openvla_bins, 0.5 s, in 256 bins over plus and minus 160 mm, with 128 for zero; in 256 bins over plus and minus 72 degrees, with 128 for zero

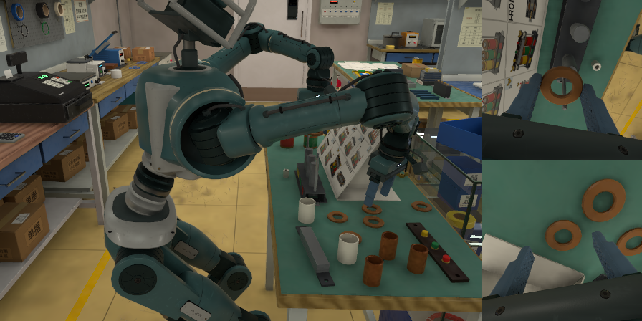R 356 93 1060, -13 86 49, -72 26 -64, 74. L 222 -93 1215, 0 93 37, -100 -1 2, 50. Base. Camera 525, 0 -93 -37

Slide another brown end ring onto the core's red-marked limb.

123 146 138 128 128 128 107 119 162 141 128 128 128 107 128 128 128
